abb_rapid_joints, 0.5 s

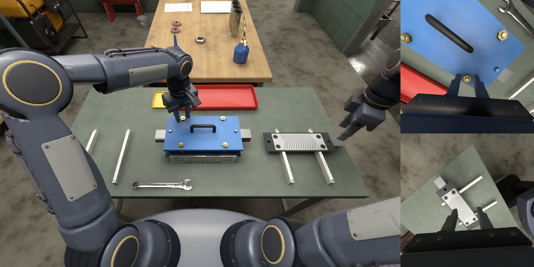R joints 8 3 -16 94 -18 76 -81, 361 -429 1016, -1 0 -100, -87 50 0, 45. L joints -12 36 18 88 -30 70 -107, 477 65 939, 0 0 -100, -52 85 0, 31. Torso joints 450. Base. Head 0 55. Camera 44 -1 1452, 57 0 -82, 0 -100 0
T_ROB_R: MoveAbsJ [7.9,3.0,-16.4,93.6,-18.2,75.8,-81.2], vmax, fine, tool0;
T_ROB_R: g_MoveTo 44.9;
T_ROB_L: MoveAbsJ [-11.8,36.0,17.8,88.4,-30.4,69.7,-107.5], vmax, fine, tool0;
T_ROB_L: g_MoveTo 31.0;
Set_torso [449.7];
Set_base [0.0,0.0,0.0];
Set_head [0.1,55.1];

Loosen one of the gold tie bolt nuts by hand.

T_ROB_L: MoveAbsJ [-13.4,35.8,15.2,88.4,-28.9,69.1,-97.1], vmax, fine, tool0;
T_ROB_L: g_MoveTo 0.0;
Set_base [-0.1,-0.1,0.0];
